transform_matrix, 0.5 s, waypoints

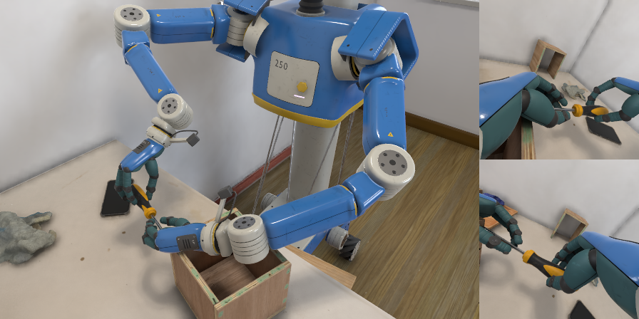R 644 -92 863, 30 17 -94, 93 -29 24, 23, tips 13 23 124, 22 60 125, 3 62 125. L 670 6 860, -28 -88 -38, -95 31 -1, 10, tips 15 -34 124, 23 -59 125, 6 -59 125. Base. Camera 1004 483 1443, -64 -49 -59, -61 79 0
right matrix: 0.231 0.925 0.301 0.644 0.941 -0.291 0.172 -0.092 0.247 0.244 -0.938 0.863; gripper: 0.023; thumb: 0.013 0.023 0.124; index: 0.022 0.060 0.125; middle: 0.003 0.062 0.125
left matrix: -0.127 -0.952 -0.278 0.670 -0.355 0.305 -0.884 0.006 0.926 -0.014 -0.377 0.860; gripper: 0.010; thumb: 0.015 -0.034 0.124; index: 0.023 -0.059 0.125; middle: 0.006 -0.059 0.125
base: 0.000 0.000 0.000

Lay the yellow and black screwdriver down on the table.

right matrix: 0.261 0.939 0.225 0.646 0.930 -0.307 0.201 -0.090 0.258 0.157 -0.953 0.863; gripper: 0.008; thumb: 0.020 0.065 0.107; index: 0.020 0.040 0.116; middle: 0.005 0.044 0.116
left matrix: -0.107 -0.951 -0.289 0.669 -0.332 0.308 -0.892 0.006 0.937 0.000 -0.349 0.853; index: 0.024 -0.059 0.126
